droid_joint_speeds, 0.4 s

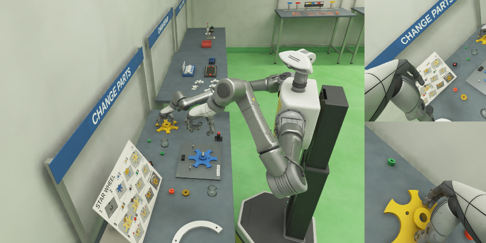R joints 67 27 -64 60 53 -51 31, 849 -97 23, 0 0 -100, 94 33 0, 62, tips 12 12 134, 25 90 135, 7 90 135, -11 43 71. L joints -1 96 53 117 102 -101 33, 416 508 473, 0 0 -100, -100 0 0, 33, tips 14 -17 124, 16 -84 126, 6 -47 80, -11 -44 71. Torso joints 733. Base. Camera 185 1274 1070, 30 -77 -56, -94 -34 -5

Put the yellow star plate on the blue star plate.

[0.00, 0.01, 0.00, 0.02, -0.01, -0.01, 0.01, 0.49, 0.003, 0.013, 0.000, 0.000, -0.013, 0.000, 0.000, -0.013, -0.001, 0.000, 0.000, 0.000, 0.00, 0.00, 0.00, 0.00, 0.00, 0.00, 0.00, 0.69, 0.000, 0.000, 0.000, 0.000, 0.000, 0.000, 0.000, 0.000, 0.000, 0.000, 0.000, 0.000, 0.000, 0.000, 0.000, 0.000]
